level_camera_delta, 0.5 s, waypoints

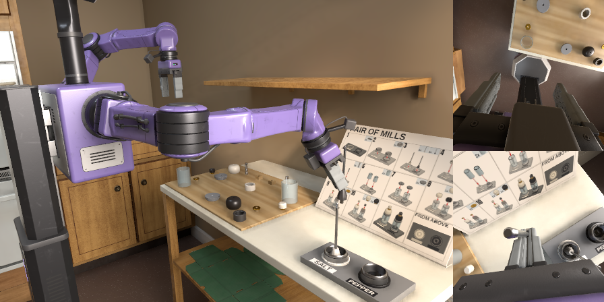R 276 307 823, 47 88 10, 18 1 -98, 5. L -211 94 1287, 0 100 0, 60 0 -80, 94. Base. Camera 475, -1 24 97, 100 5 0

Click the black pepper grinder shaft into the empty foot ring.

R511523343499537499495 L500500500 B500500500
